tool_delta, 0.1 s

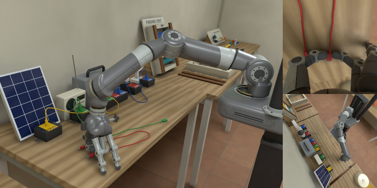R -128 637 910, -2 100 -8, 64 -5 -77, 10, tips 0 -18 156, 30 113 166, 0 15 159, -30 110 168. Base. Camera 646, 3 37 93, 100 -9 0

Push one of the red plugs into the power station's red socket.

R499500484500500500490t500522486i500492505m500464472r500492505 B500500500
